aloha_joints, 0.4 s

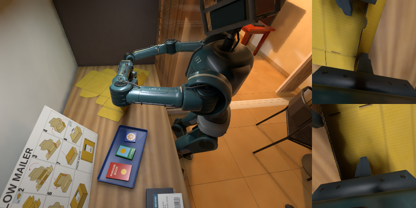R joints 70 14 -82 60 83 -72 -52, 555 -29 17, -1 27 -96, 100 9 2, 0. L joints 86 21 -102 86 88 -77 -20, 480 68 59, -1 1 -100, -100 -9 1, 0. Torso joints 408. Base. Camera 84 662 743, 22 -63 -74, -92 -39 6
[1.501, 0.372, -1.783, 1.499, 1.530, -1.339, -0.347, 0.00, 1.214, 0.242, -1.426, 1.040, 1.455, -1.260, -0.912, 0.00, 0.408, 0.000, 0.000, 0.000]

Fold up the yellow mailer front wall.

[1.562, 0.420, -1.755, 1.651, 1.556, -1.393, -0.253, 0.00, 1.194, 0.229, -1.434, 1.009, 1.455, -1.250, -0.932, 0.00, 0.406, 0.000, 0.000, 0.000]
